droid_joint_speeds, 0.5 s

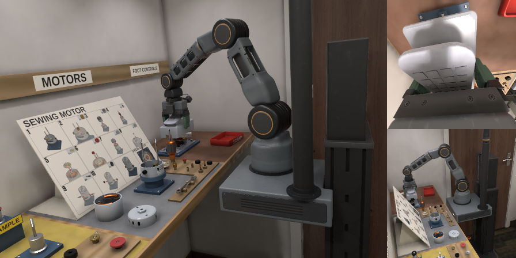R joints 15 18 103 0 58 74, 485 -112 968, 1 0 -100, -100 -3 -1, 83. Torso joints 452. Base. Camera -158 949 1230, 46 -86 -23, -89 -45 -10

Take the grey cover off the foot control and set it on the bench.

[0.47, 0.08, -0.11, 0.00, 0.04, -0.47, 0.22, 0.000, 0.000, 0.000, 0.000]
